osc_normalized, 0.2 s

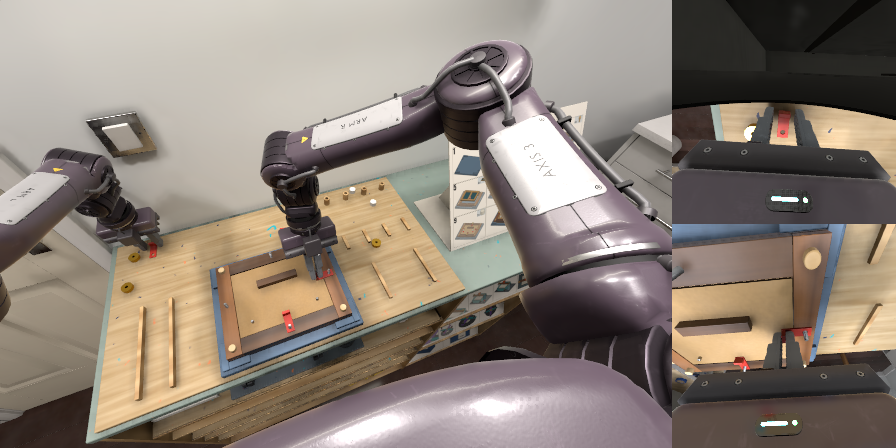R 432 -91 73, -37 0 -93, 1 -100 0, 5. L 685 281 27, 14 -1 -99, -4 -100 0, 28. Base. Camera 129 -25 632, 58 -22 -78, -35 -94 0

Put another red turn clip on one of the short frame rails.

[0.000, 0.000, 0.000, 0.000, 0.000, 0.000, 0.69, -0.004, 0.001, 0.005, 0.000, 0.000, 0.000, 1.00, 0.000, 0.000, 0.000]
